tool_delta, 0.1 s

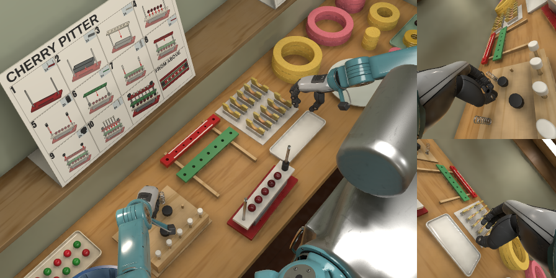R 280 1241 1001, -6 100 3, -89 -7 46, 29, tips 15 25 124, 24 69 126, 6 69 126. L -152 1321 694, 0 100 7, -4 7 -100, 11, tips 15 -33 124, 24 -58 126, 7 -60 125. Base. Camera 1383, 0 82 58, 100 0 0

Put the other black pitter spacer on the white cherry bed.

R500500500500500500501t500500500i500500500m500500500 L533499469500500502489t502490497i499506498m500505498 B500500500
